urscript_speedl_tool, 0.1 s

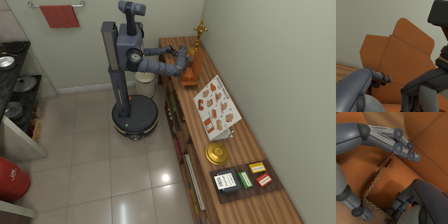R 204 1151 1395, -43 90 -6, 89 44 12, 0, tips 15 37 123, 20 52 124, 4 53 122, -13 51 120, -28 52 109. L 237 1113 1445, 23 31 -92, -93 34 -12, 96, tips 15 13 122, 21 -104 125, 4 -107 124, -12 -109 121, -28 -106 101. Base. Camera 1186, 6 80 60, 100 -7 0

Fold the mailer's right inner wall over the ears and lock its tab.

speedl(in_tool([0.000, 0.000, 0.000, 0.00, 0.00, 0.00]), a=5) # right
rq_move(255) # right
set_thumb([0.000, 0.000, 0.000]) # right
set_index([0.000, 0.000, 0.000]) # right
set_middle([0.000, 0.000, 0.000]) # right
set_ring([0.000, 0.000, 0.000]) # right
set_little([0.000, 0.000, 0.000]) # right
speedl(in_tool([0.007, 0.020, -0.003, 0.00, 0.00, 0.00]), a=5) # left
rq_move(0) # left
set_thumb([0.000, 0.000, 0.000]) # left
set_index([0.000, 0.000, 0.000]) # left
set_middle([0.000, 0.000, 0.000]) # left
set_ring([0.000, 0.000, 0.000]) # left
set_little([0.000, 0.000, 0.000]) # left
set_base([0.000, 0.000, 0.00])
